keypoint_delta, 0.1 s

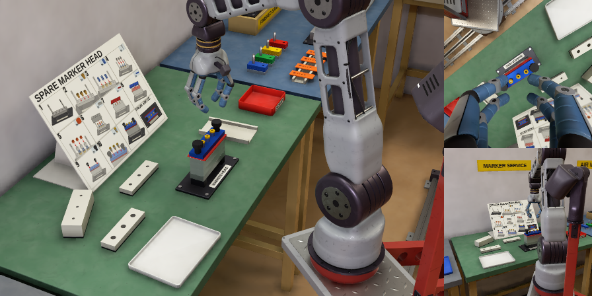R -34 836 1443, 1 100 -1, -85 0 -53, 32, tips 19 -24 147, 18 24 147, -18 23 147, -18 -23 147. Base. Camera 1078, 0 56 83, 100 0 0

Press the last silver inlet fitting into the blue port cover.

R500501500496500498504500502t500501500i500499500m500500500r500500500 B500500500
